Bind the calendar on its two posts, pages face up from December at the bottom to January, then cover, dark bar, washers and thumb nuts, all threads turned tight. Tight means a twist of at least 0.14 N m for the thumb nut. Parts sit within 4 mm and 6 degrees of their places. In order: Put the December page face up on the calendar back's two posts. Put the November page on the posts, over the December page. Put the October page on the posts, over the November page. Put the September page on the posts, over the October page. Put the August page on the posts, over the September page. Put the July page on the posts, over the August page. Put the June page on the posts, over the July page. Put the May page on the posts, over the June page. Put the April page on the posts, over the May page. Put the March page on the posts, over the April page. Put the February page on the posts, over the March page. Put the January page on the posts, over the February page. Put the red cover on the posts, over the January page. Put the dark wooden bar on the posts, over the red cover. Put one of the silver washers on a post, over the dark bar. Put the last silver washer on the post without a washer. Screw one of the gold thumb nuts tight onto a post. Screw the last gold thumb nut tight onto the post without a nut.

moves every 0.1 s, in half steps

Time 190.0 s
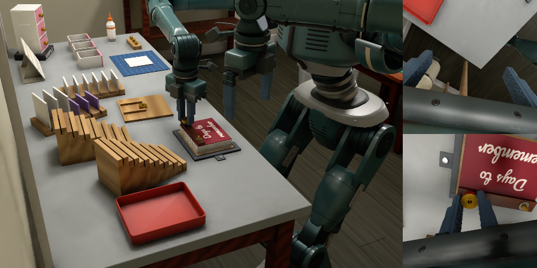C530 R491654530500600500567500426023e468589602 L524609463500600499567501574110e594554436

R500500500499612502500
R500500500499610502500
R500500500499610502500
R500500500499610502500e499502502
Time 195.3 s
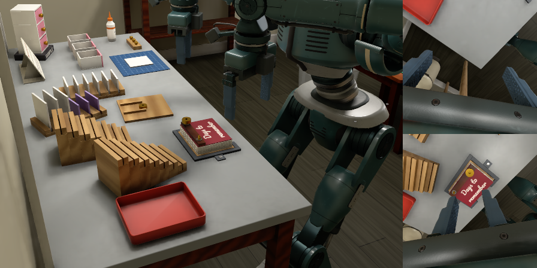C530 R490608531500600500522500597038e470570602 L524609463500600499567501574110e594555436

R480498523501460498500
R474520530500460500500
R468536534500460500500
R465546537500460500500
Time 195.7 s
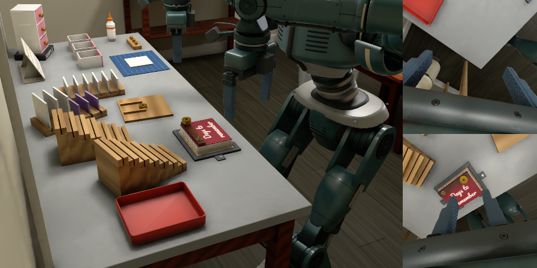C530 R484611537500600500494500600038e470572609 L524609463500600499567501574110e594555436

R465550539502458501500
R465552539502458501500
R465552539500460500500
R466552542500460500500
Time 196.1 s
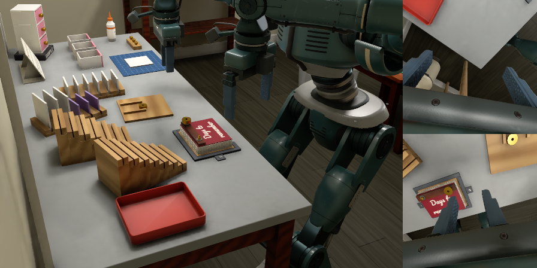C530 R478620544500600500468500595038e471579619 L524609463500600499567501574110e594555436

R466552542500458500500
R465552539500458500500
R465552539500460500500
R464552541500460500500
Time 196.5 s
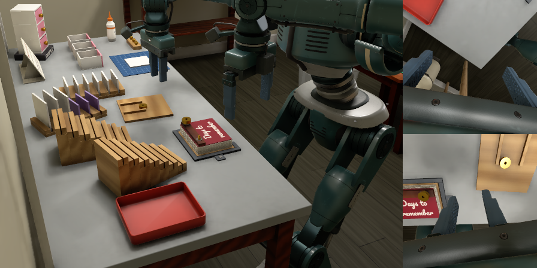C530 R470632553500600500439500579038e474584628 L524609463500600499567501574110e594555436

R465552539500460500500
R465552539500458500500
R467550540502458501500
R464550541502460501500
